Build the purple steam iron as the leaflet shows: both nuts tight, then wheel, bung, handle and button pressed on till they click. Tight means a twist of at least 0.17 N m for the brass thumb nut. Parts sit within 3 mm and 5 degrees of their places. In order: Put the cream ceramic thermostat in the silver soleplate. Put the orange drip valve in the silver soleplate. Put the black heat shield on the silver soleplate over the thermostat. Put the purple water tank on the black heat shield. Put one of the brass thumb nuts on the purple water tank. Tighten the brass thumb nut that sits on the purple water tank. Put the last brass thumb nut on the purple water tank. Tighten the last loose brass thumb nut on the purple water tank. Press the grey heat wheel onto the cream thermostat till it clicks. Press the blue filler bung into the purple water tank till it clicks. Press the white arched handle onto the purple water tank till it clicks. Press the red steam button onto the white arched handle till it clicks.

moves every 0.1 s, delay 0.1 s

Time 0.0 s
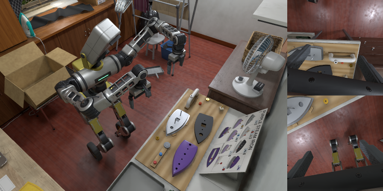C548 R492703420500600500427500432110e434675388 L548699486500600500573500568110e517656550

hold
B501500504
B502500514
B504500529
R501500501 L500500501 B507500543
B509500555
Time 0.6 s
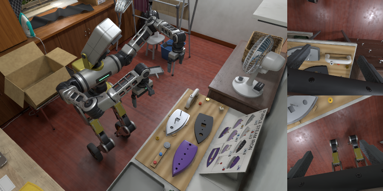C548 R498703425500600500432500426110e443675388 L549699495500600500568500574110e513656556

B510501564
L500500501 B511501570
R500500501 L500500502 B511501574
B511501575
B511501572
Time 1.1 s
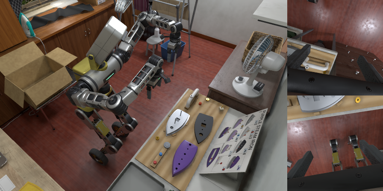C548 R516703444500600500453500411110e472675395 L546699526500600500546500589110e495656576

B510500566
B509500558
L500500499 B507500547
B506501534
B503500520
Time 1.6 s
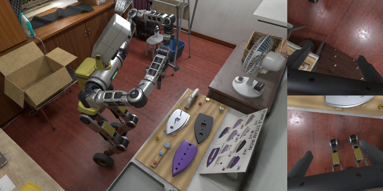C548 R526703463500600500473500404110e492675405 L539699549500600500527500596110e479656587

R500500499 L500499499 B503500504
L500499498 B511500486
R500500498 B526499468
L504502498 B541498453
B552498441
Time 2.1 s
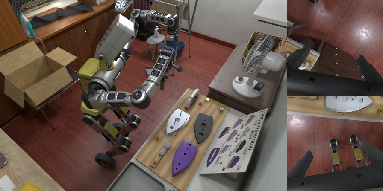C548 R533703452500600500465500406110e496675397 L553699536500600500535500594110e496656579

L501500498 B557497435
R500500499 B557497434
B552497440
B542498451
B528498466
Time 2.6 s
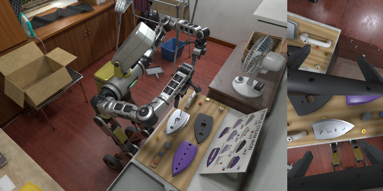C548 R551703417500600500445500416110e502676373 L589699495500600500555500584110e543656550

L498499502 B513499484
R499499503 L498499503
hold
hold
hold
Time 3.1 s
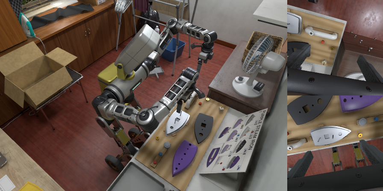C548 R552703414500600500443500418110e502675370 L592699491500600500557500582110e548656546

R500500499
hold
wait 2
L501500502
L501501505499499500500
L502501510499498500500
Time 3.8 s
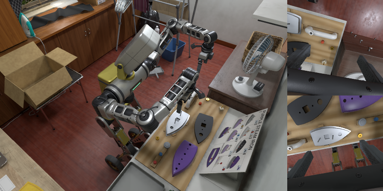C548 R552703414500600500443500418110e502675370 L593699491500600499557501582110e548657547

L503502514499497500500e495506509
L505504517498496500500e494508511
L505506520497496500500e494512514
L505508523497496500500e494515516
L504510523497496500500e494518516
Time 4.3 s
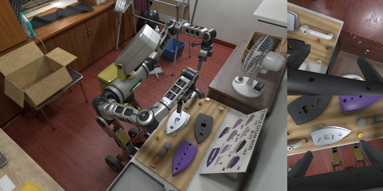C548 R552703414500600500443500418110e502675370 L595702501500600495551504586110e545662554

L504513522497497501500e495521515
L504517521496498502500e497524514
L504520518496498502500
L503522514496499503500
L503524508496501503500e503530508
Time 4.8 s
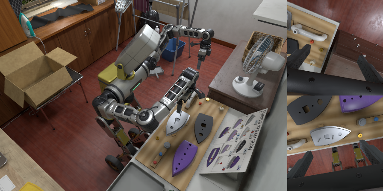C548 R552703414500600500443500418110e502675370 L597711511497599487547513587110e544676561

L503526503496503503500e506532505
L503526497497505503500e511532500
L503525491498506502500e513530497
L504523485498508502500e515528493
L504520480499509501500e517524489
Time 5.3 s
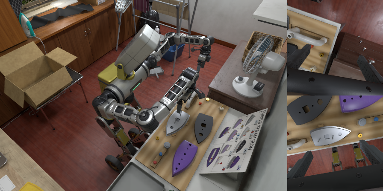C548 R552703414500600500443500418110e502676370 L599724508491598482555520581110e549692560

L504517477500510500500e519522486
Re500499500 L505513474501511499500e519516484
L505509473501511498500e521510482
L506505471503512497500e522507479
L505503472504512497500e520502480
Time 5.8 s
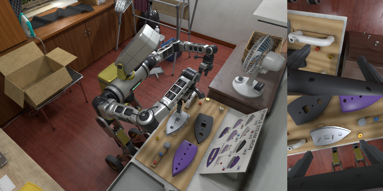C548 R552703414500600500443500418110e502675370 L601731495489598486570517569110e560700551

L504500475504511496500e517499481
L504497478504510495500e515497482
L504496480504509496500e514496482
L504495483504508496500e511496485
L503495486504507496500e509495488
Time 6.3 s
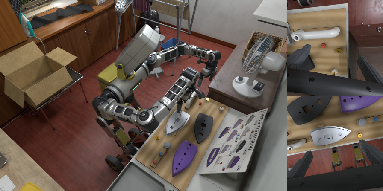C548 R552703414500600500443500418110e502675370 L604730483495600495582507556110e567698542

L502495489503505496500e507494491
L502496492502504497500e505495493
L502497494502503498500e504497494
L501498497e502499496
Le501500499
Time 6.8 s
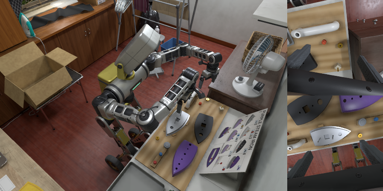C548 R552703414500600500443500418110e502675370 L604728479499600500586500551110e570696538

L500500500500500499500
hold
hold
R498502494500504500500e495497495 L504503497500502500460
R496505487500509500500e489492489 L508506493500504500460
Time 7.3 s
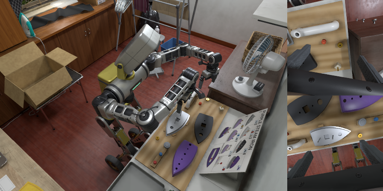C548 R551704412500600500440500420110e501675369 L606728478500600500587500549110e570696537

R493509475500517500500e479487480 L516512485500507500460
R489513464500525500500e471486473 L523517479500511500500
R486517453500531500500e467494468 L531523473500514500500
R484519447501535500500 L535527469500516500468
R484520445500537500500 L536528468500517500500
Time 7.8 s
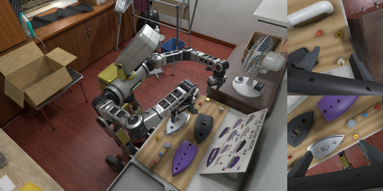C548 R546711393500600500411500455110e486672355 L618738467499600500595501530048e576699523

R484520445500537500500 L534526470500516499500e510502458
R483520445500537500500 L529521475500513499500
R483520445500537500500 L523516480499511498500
R484520446500537501500 L516511486499508499500
R485518449500535501500 L510507492500504499500
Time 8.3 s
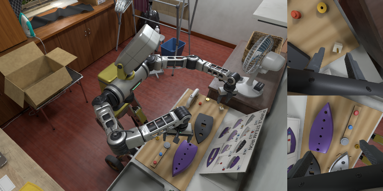C548 R537722363500600500403500523110e469678342 L632748455499600500600501508048e580701504

R487515457500529500500 L505503496
R489512466499523500500
R493508477499516500500
R496505486500510500500
R498503493
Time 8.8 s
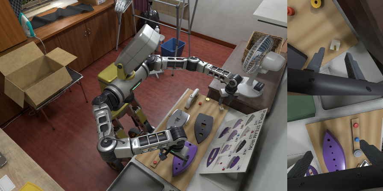C548 R532727347500600500419500558110e461682338 L633749454500600500600500507048e580701502

R499501498
hold
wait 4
R500500501
Re500496501
hold
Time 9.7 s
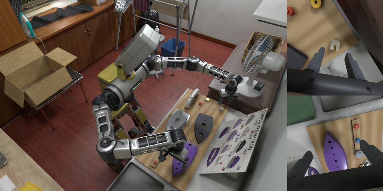C548 R532728346500600500419500559110e461681338 L633749454500600500600500507048e580701502

R501499500
L500500500
L500505500
L500511501
L500519501
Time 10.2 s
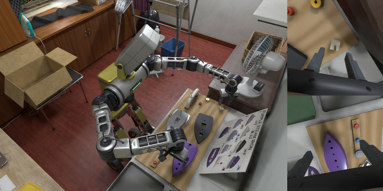C548 R532727347500600500419500559110e461681339 L633751454500600500600500507048e580702502

L500523500
L500522500
L500518500
L500512500
L500507500
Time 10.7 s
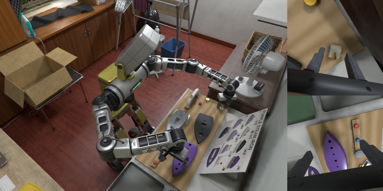C548 R532727347500600500419500559110e461681339 L633761454500600500600500507048e579706502

L500503500
hold
hold
L500500500500500500466
hold
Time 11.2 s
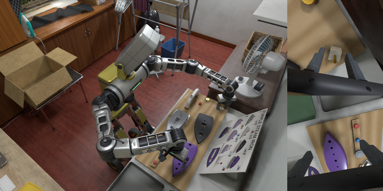C548 R532728346500600500419500559110e461681339 L633762454500600500600500507046e579707502

hold
hold
L500499500
L498493499500501500500
L494486498500503500500
L480481494500506500500
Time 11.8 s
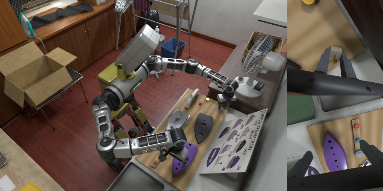C548 R532728346500600500419500559110e461681339 L632760454500600500600500506024e579706503

L465478490500508500500
L452475486500511501500e498493521
L444474483500512501500e499492515
L440476482500513501500e499492511
L439477482500513501500
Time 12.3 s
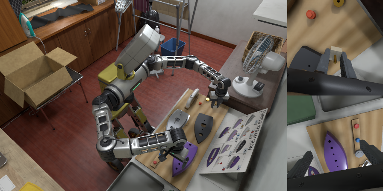C548 R532727347500600500419500559110e461681339 L610748447501600500599499488024e579702512

L438478482500513501500
L438479482500513501500
L437482481500514501500e502492485
L438484481500514501500e503484481
L440490482500513501500e502486476
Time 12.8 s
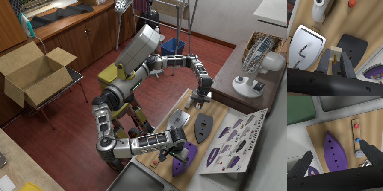C548 R532727347500600500419500559110e461680339 L578737437501600500593499464024e580698507

L444500484501511501500
L456513486500510501500
L469526490500509501500
L483534495500508501500
L492536498500507500500
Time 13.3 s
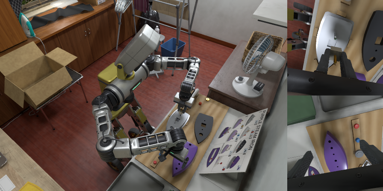C548 R532727346500600500419500559110e461681339 L555743431500600500585500447024e580701497

L497529499500505500500
L499518500500503500500
L500508500
hold
hold
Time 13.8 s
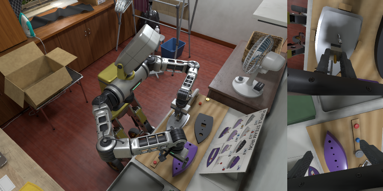C548 R532727347500600500419500559110e461681339 L553754430500600500581500442024e579706497

hold
L500501500
L500503500
L500505500
L500506500
L500506500499500500500
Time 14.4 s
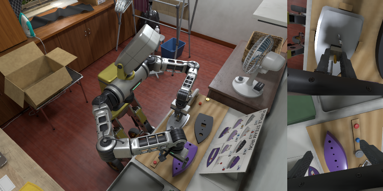C548 R532728346500600500419500559110e461681339 L553756430500600500581500442024e579707497

L500506500
L500506500
L500506500
L500506500
L500506500
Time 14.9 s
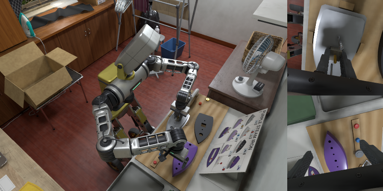C548 R532728346500600500419500559110e461681339 L553759430500600500581500442024e579708498

hold
hold
L500501500500500500520
hold
hold
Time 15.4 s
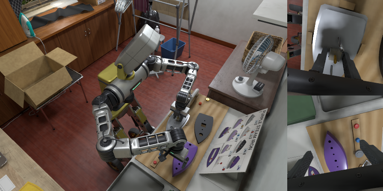C548 R532728346500600500419500559110e461681339 L553760430500600500581500442044e579709498

hold
L500499500
L500494500
L500487500
L501474501
L503462502e503478501
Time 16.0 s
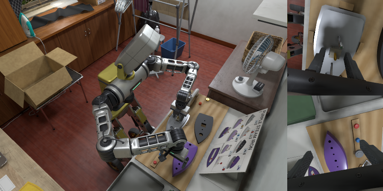C548 R532728346500600500419500559110e461681339 L553754431500600500581500442044e579706498

L509456507500502500500
L516456513501504500500
L528463523501506500500
Re500499500 L538472530500508500500e497484538
L545482536500510500500e494484545
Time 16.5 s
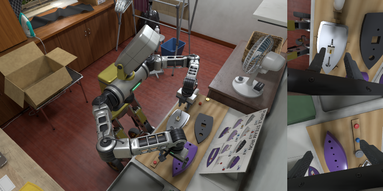C548 R532728346500600500419500559110e461681339 L565734440500600500576500435044e580695509

L547488538500511500500e492492542
L548495538500511500500e490499539
L548501538500511500500
L545509535501510500500
L539517531501509499500
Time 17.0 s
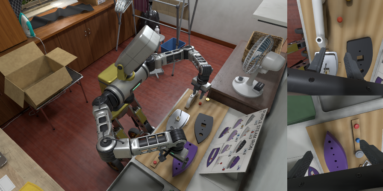C548 R532727347500600500419500559110e461681339 L590732460499600499562500421044e575694528

L529530523501507499500
L518540515500504499500
L509541507500502500500
L504536503
L501526500e499504501
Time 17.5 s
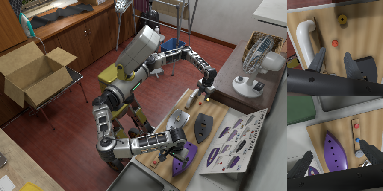C548 R532727347500600500419500559110e461681339 L599750467499600500556500417044e572701534

L500517500500500499500
L500508500
L500503500
hold
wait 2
L499505500
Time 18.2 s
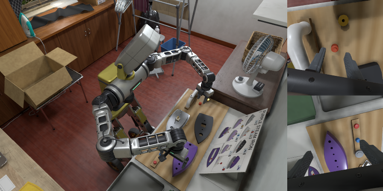C548 R532728346500600500419500559110e461681339 L599755467500600500556500417044e572701534

L499511500
L500515500
L500515500
L500512500
L500507500
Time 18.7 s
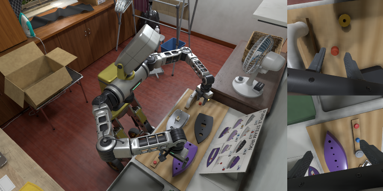C548 R532727346500600500419500559110e461681339 L599761467500600500556500417044e572703534

L500503500
hold
hold
hold
L500500500500500500465
hold
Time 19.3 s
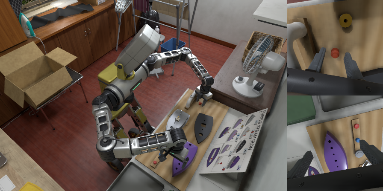C548 R532727347500600500419500559110e461681339 L599762467500600500556500417035e572703534

hold
hold
L500497500
L500490500
L499478500
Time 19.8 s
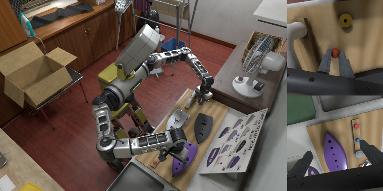C548 R532728347500600500419500559110e461681339 L599761467500600500556500417019e572703534

L498465498
L493457493500499500500
L485455486500497500500
L475459477500495500500e509487484
L465467468500494501500e510487475
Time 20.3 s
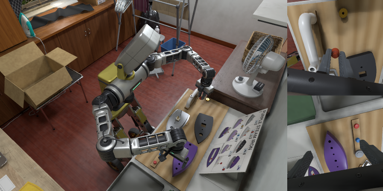C548 R532728347500600500419500559110e461681339 L593740461501600499559499419019e574697530

L458477462500493501500e512490466
L455484459500492500500e511490462
L454489458500492500500e510491456
L454492457500492501500
L453495456500492501500
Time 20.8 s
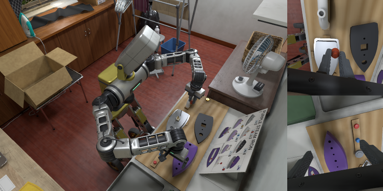C548 R532727346500600500419500559110e461681339 L569731440500600500570500428019e579692509

L453500457500492500500
L454505458499492500500
L457512460499492501500
L465522467499493501500e493506460
L475533477499495500500e494511473
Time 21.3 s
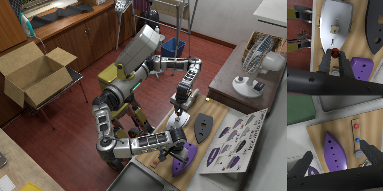C548 R532727346500600500419500559110e461681339 L546736418500600500579500439019e578692482

L485538487
L493539494500499500500
L498531498
L500522500
L501512500
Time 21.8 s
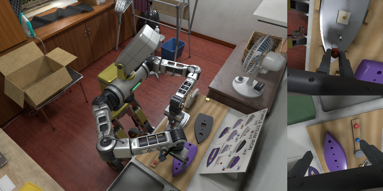C548 R532727346500600500419500559110e461681339 L542754415500600500581500441019e576701478

hold
hold
hold
L500501500
L500504500
L500506500
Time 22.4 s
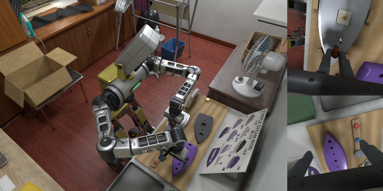C548 R532727347500600500419500559110e461681339 L542755415500600500581500441019e576702478

L500506500
L500505500
L500506500
L500506500
L500506500500500501500
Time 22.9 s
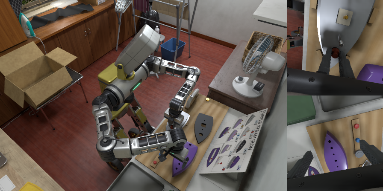C548 R532728347500600500419500559110e461681339 L542758415500600500581500441019e576703478

L500506500
L500506501
hold
L500501500
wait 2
L500500500500500500540
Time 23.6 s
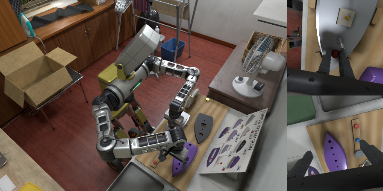C548 R532727347500600500419500559110e461681339 L542760415500600500581500441019e576705478

L500500500500500500540
L500500499500500500540
L500500499500500500540
L500500500500500500540
L500500500500500500521
